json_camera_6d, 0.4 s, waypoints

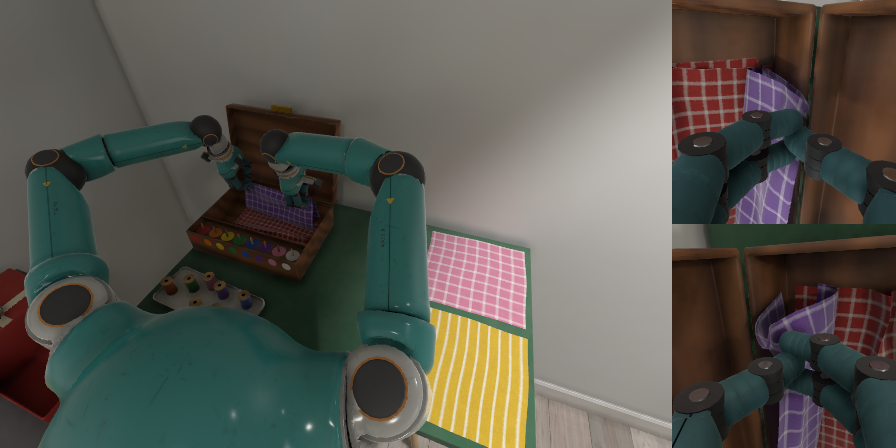R -90 -69 941, 17 43 89, -34 87 -35, 0, tips 0 4 141, 12 5 146, -12 5 143. L -265 -120 998, 17 42 89, 34 -88 35, 0, tips 0 9 143, 12 3 144, -12 1 145. Base. Camera 1479, -3 -73 -68
{"right": {"position": [-0.090, -0.069, 0.941], "rotation": [0.925, 0.241, -0.293, -0.339, 0.872, -0.354], "gripper": 0.000, "thumb": [0.000, 0.004, 0.141], "index": [0.012, 0.005, 0.146], "middle": [-0.012, 0.005, 0.143]}, "left": {"position": [-0.265, -0.120, 0.998], "rotation": [-0.925, -0.242, 0.291, 0.338, -0.875, 0.346], "gripper": 0.000, "thumb": [0.000, 0.009, 0.143], "index": [0.012, 0.003, 0.144], "middle": [-0.012, 0.001, 0.145]}, "base": [0.000, 0.000, 0.000]}

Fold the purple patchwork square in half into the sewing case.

{"right": {"position": [-0.094, -0.052, 0.939], "rotation": [0.925, 0.241, -0.293, -0.337, 0.876, -0.346], "gripper": 0.000, "thumb": [0.000, 0.021, 0.129], "index": [0.012, -0.013, 0.136], "middle": [-0.012, -0.006, 0.137]}, "left": {"position": [-0.270, -0.102, 0.996], "rotation": [-0.925, -0.242, 0.292, 0.337, -0.877, 0.342], "gripper": 0.000, "thumb": [0.000, -0.011, 0.131], "index": [0.012, 0.017, 0.136], "middle": [-0.012, 0.017, 0.135]}, "base": [0.000, 0.000, 0.000]}
